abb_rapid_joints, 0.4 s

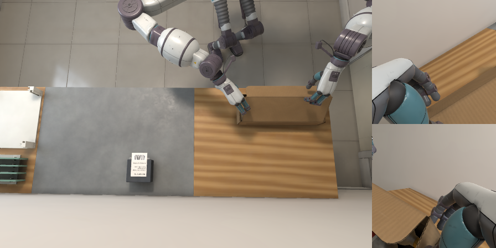R joints -6 89 43 125 58 -32 58, 703 -376 130, 37 35 -86, 92 -4 38, 41, tips 21 28 153, 34 89 155, 9 89 154. L joints 125 26 -70 100 68 -76 46, 788 -98 209, -1 -12 -99, -88 48 -5, 40, tips 21 -28 153, 34 -88 155, 9 -89 154. Torso joints 270. Base. Camera 892 -723 1234, -18 5 -98, 39 92 -2
T_ROB_R: MoveAbsJ [-6.5,89.3,42.6,125.3,57.8,-32.3,58.3], vmax, fine, tool0;
T_ROB_R: g_MoveTo 40.5;
T_ROB_R: Set_thumb [21.4,28.2,153.0];
T_ROB_R: Set_index [33.7,89.5,154.5];
T_ROB_R: Set_middle [9.1,88.8,154.3];
T_ROB_L: MoveAbsJ [124.9,26.1,-70.1,99.6,67.9,-76.3,45.7], vmax, fine, tool0;
T_ROB_L: g_MoveTo 39.9;
T_ROB_L: Set_thumb [21.1,-27.9,153.3];
T_ROB_L: Set_index [33.6,-87.8,154.5];
T_ROB_L: Set_middle [9.3,-88.6,154.4];
Set_torso [269.7];
Set_base [0.0,0.0,0.0];

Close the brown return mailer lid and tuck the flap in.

T_ROB_R: MoveAbsJ [-6.0,88.5,43.1,125.5,59.4,-33.2,56.6], vmax, fine, tool0;
T_ROB_R: g_MoveTo 37.6;
T_ROB_R: Set_thumb [20.9,27.3,153.1];
T_ROB_R: Set_index [32.7,82.5,153.5];
T_ROB_R: Set_middle [9.0,88.9,154.3];
T_ROB_L: MoveAbsJ [128.6,17.4,-74.5,95.5,67.2,-85.4,52.1], vmax, fine, tool0;
T_ROB_L: g_MoveTo 40.4;
T_ROB_L: Set_thumb [21.3,-27.6,153.3];
T_ROB_L: Set_index [33.6,-88.3,155.2];
T_ROB_L: Set_middle [9.3,-88.8,154.8];
Set_torso [268.8];
Set_base [0.0,0.1,0.0];
